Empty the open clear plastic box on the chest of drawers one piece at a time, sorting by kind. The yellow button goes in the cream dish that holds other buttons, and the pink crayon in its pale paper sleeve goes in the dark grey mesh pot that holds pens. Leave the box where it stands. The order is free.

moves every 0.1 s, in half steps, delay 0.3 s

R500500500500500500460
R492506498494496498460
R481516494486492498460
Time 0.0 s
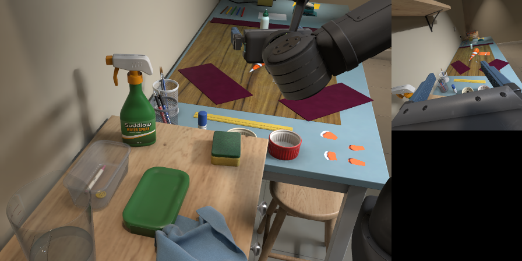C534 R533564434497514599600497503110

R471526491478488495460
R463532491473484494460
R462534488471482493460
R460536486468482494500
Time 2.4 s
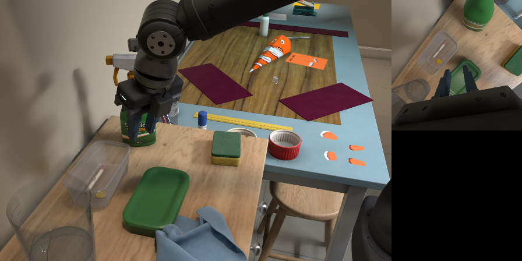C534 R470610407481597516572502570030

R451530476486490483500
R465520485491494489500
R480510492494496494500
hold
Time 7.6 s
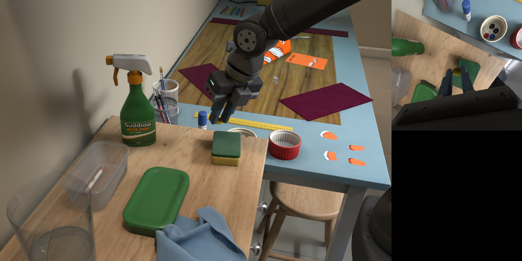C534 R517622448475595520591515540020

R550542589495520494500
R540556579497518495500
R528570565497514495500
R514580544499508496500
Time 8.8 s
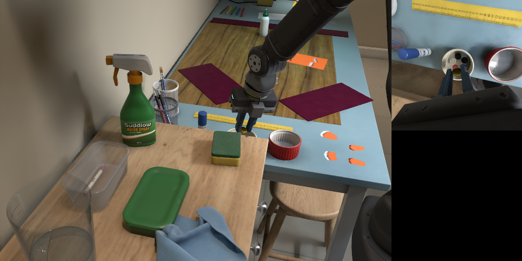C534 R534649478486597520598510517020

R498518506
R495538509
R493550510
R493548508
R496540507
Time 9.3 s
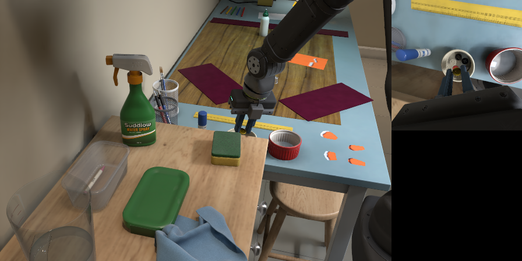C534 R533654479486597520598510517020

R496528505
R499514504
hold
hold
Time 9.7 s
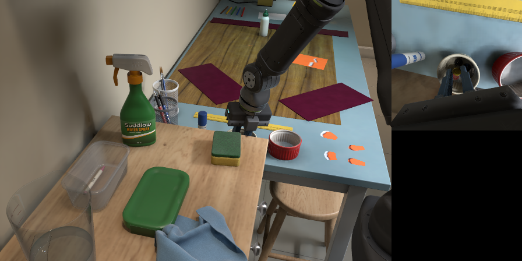C534 R532662480486597520598510517020

hold
R501500498500500500515
R501500498500500500506
hold
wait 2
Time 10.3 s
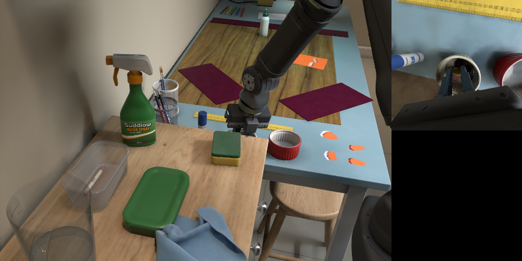C534 R532663480486597520598510517020

hold
R501484498
R504458493
R508432488
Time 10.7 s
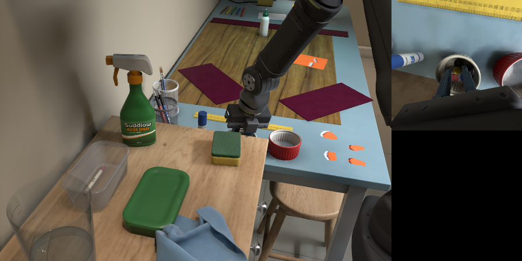C534 R532663480486597520598510517026

R507416483
R501410471499502502500
R486412458501504504500
R469422446502504507500
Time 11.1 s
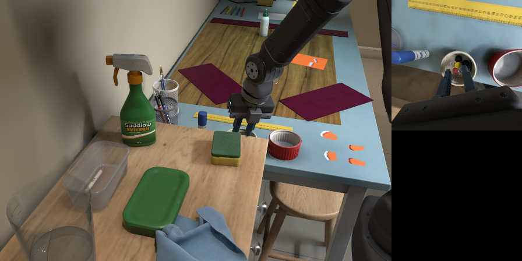C534 R533649478486597520598510517026

R455438436501506509500
R445444428501508511500
R441450427501508511500
R438454424500508508500
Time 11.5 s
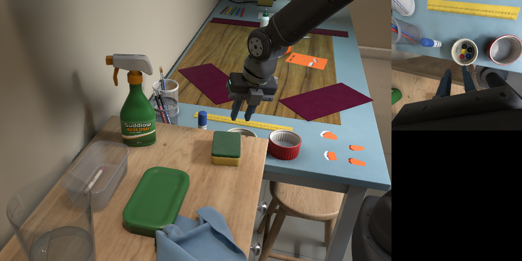C534 R527632466482596522598515514026

R435462425500508508500
R433466427498508508500
R429472426498508508500
R426478427496508505500
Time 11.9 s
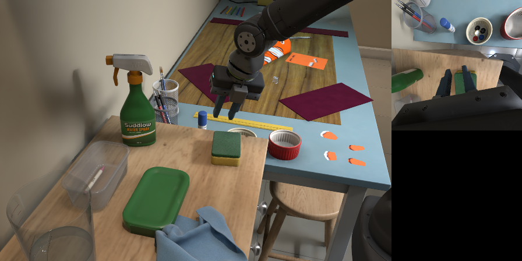C534 R514622450477594525597522508026

R424482426494506505500
R422486428495508503500
R421490430497510501500
R421496431498510499500
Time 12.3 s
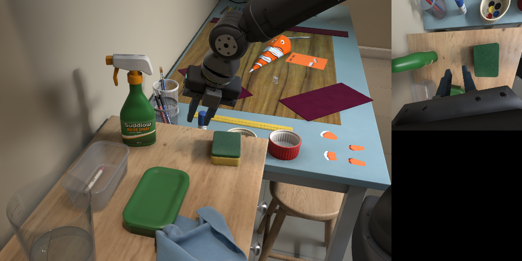C534 R498617434475594524597526502026

R420500433499510497500
R419502437501510496500
R416504438504512495500
R420508442505514491500
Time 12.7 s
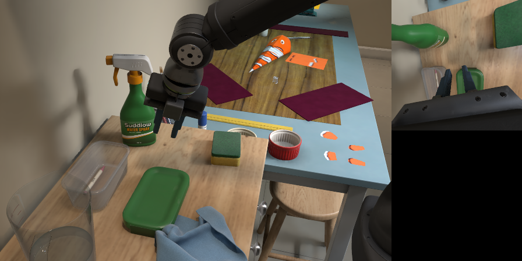C534 R480615419478594525597525493026

R417512443506514487500
R420514448508514488500
R424516454508514488500
R438512462508512488500
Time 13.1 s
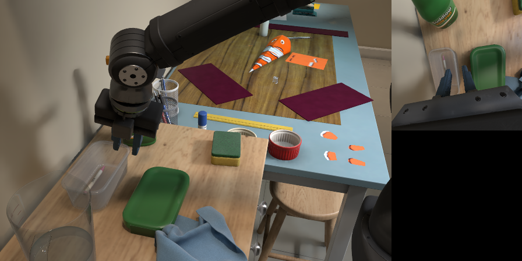C534 R462617406487594531597518484026

R456510474507508492500
R474506483503506497500
R491502495
R498500499500500500500
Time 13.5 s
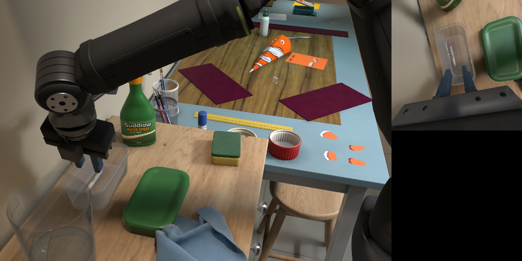C534 R448620397499593537597511476026

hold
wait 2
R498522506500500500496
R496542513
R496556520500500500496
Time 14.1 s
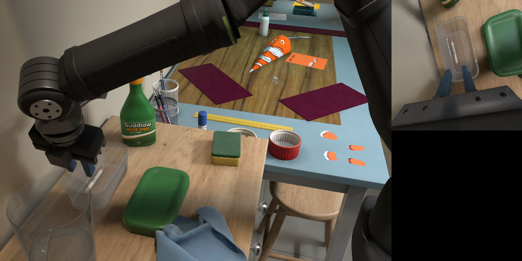C534 R447620397499593537596511475026

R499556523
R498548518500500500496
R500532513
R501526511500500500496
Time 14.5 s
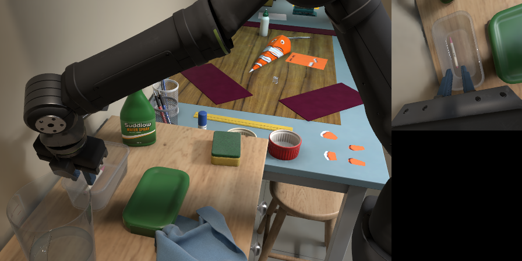C534 R447631401500593537596510475022

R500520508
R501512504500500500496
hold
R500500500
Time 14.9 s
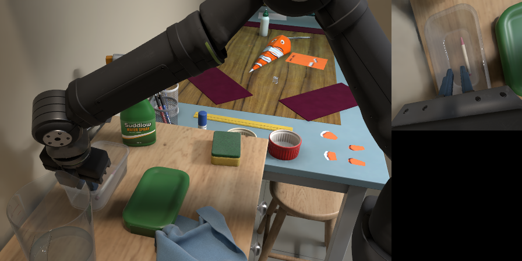C534 R446637403500593537596510475018

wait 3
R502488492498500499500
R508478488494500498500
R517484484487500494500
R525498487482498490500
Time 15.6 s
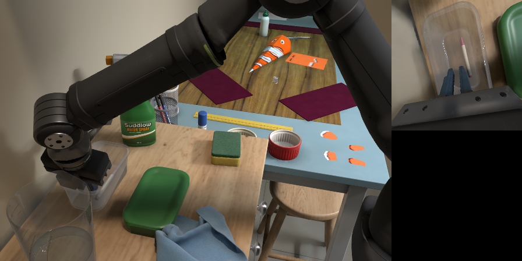C534 R447637403500593537596510475014

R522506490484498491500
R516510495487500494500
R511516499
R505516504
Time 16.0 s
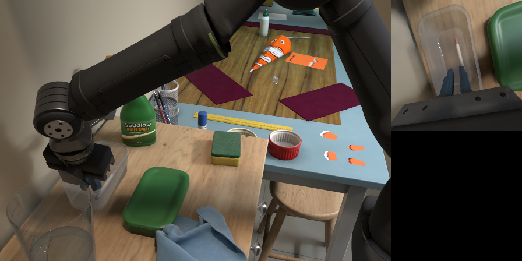C534 R451635400504596528597503475014

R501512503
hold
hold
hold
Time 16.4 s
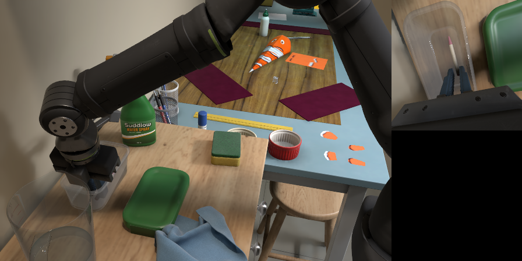C534 R453638400506597524597500475014

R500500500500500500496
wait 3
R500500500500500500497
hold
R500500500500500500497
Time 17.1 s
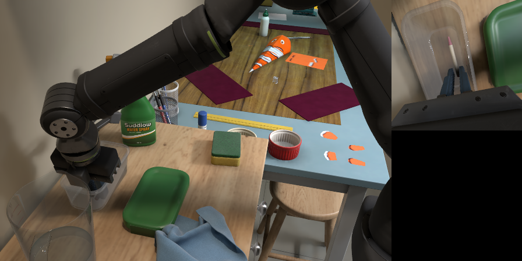C534 R452638400506597524597500475010

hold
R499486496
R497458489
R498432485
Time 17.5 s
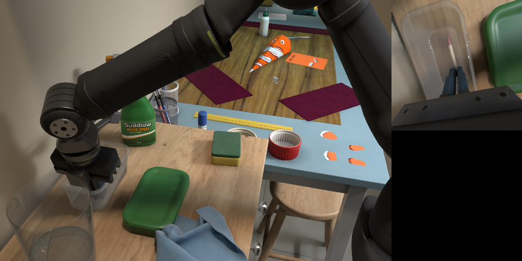C534 R452638400506597524597500475007

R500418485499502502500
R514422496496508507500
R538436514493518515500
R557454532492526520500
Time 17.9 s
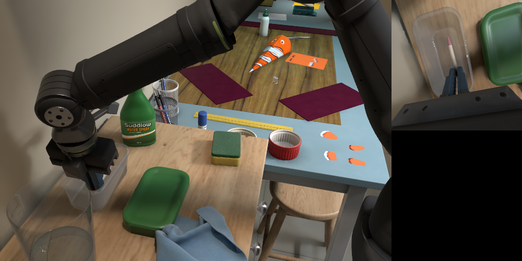C534 R452627398506597524597501475007

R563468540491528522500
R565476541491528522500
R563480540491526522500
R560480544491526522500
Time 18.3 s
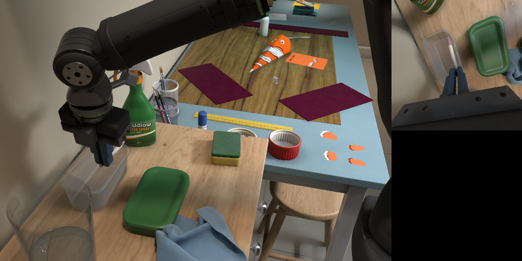C534 R461615402497598519591511461007

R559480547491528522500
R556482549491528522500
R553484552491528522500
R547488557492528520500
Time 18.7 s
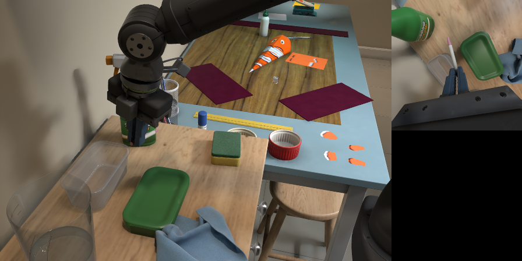C534 R475610411483597514578522442007

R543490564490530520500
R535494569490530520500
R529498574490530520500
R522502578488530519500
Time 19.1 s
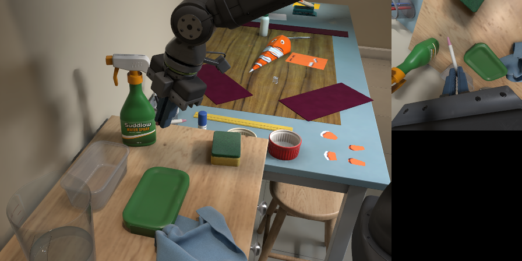C534 R486607423469594512559529425007

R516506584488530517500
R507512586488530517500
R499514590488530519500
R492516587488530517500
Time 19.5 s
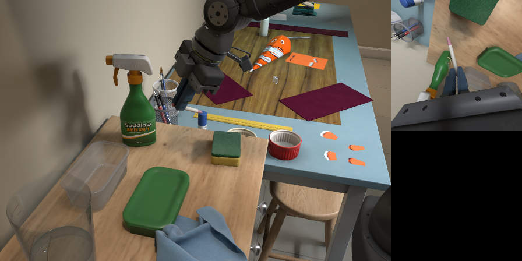C534 R492607440458590512536529411007

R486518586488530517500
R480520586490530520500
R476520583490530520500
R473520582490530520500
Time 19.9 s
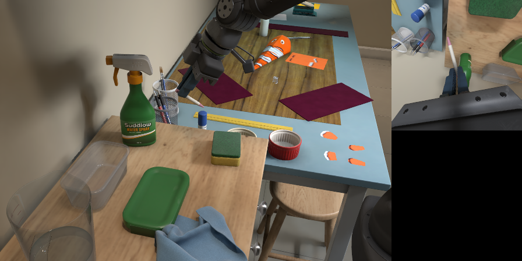C534 R491610459449585514511523403007

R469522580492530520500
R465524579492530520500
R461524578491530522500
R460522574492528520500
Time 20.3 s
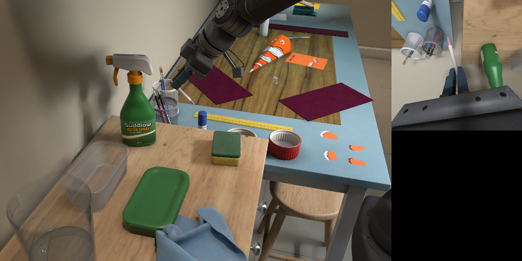C534 R486615477441578520486515402007

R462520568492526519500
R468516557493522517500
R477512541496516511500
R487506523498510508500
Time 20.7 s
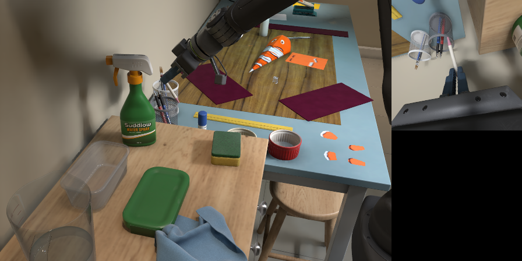C534 R478620494435570529463504407007

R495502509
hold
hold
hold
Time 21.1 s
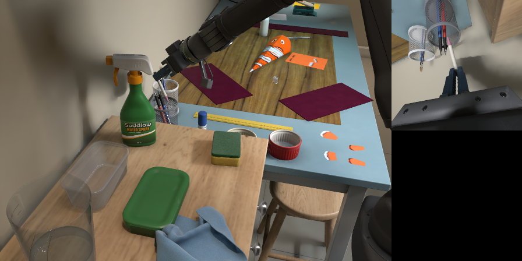C534 R474622502433566533453497412007

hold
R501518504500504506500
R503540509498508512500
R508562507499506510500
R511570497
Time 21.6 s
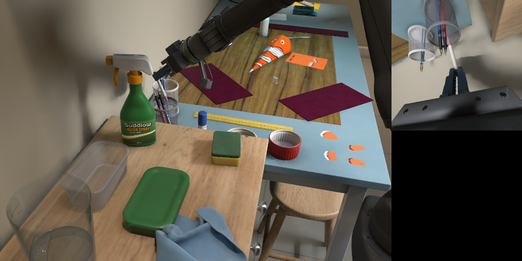C534 R474622502432566534453497412007

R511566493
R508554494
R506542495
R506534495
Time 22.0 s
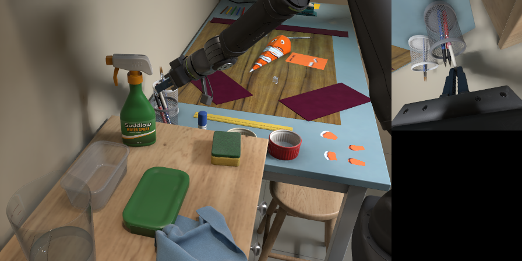C534 R476636503430562536451494413007

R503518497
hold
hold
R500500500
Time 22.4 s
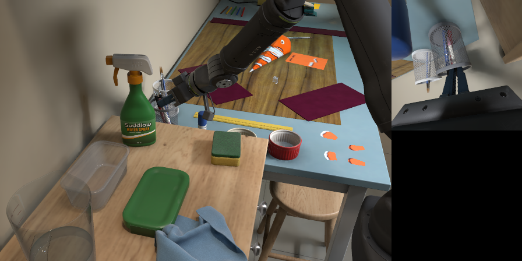C534 R477644502430562536451494413007

R500500500500500500509
hold
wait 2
R502496501
R508478496
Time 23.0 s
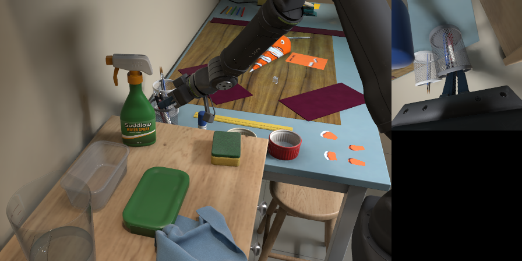C534 R477645502430562536451494413016

R515458492
R524440489
R531430487
R537422482
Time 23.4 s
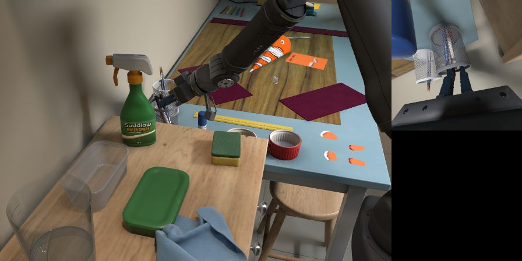C534 R479640501430562536451494413016

R540424479
R540432479
R535442482
R527456487
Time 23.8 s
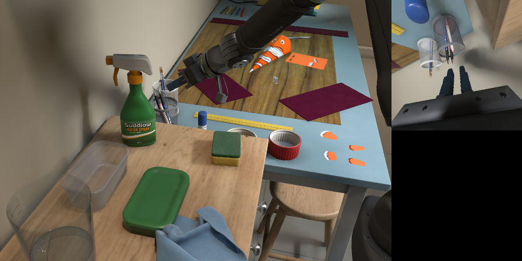C534 R486624497430562536450494413016

R515474492
R508486496
hold
hold
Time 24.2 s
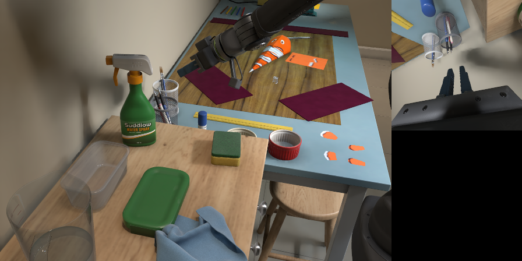C534 R492614494430562536450494413016

hold
hold
hold
hold
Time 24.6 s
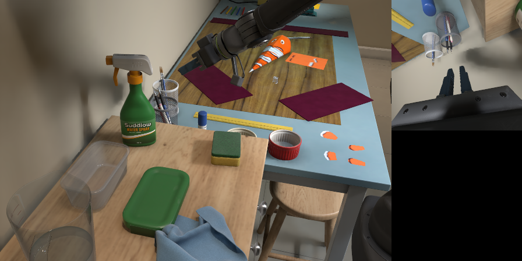C534 R493613494430562536451494413016

hold
hold
hold
hold
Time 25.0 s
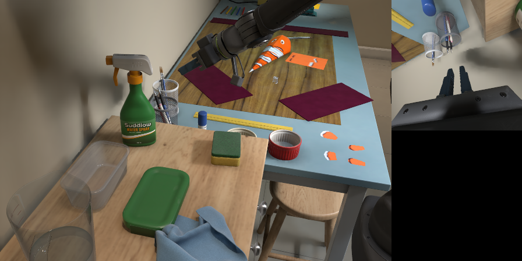C534 R493613494430562536451494413016

hold
hold
hold
hold
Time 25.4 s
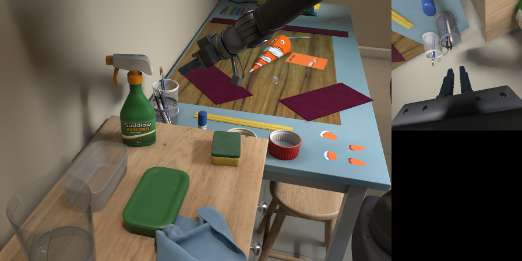C534 R493613494430562536451494413016

done
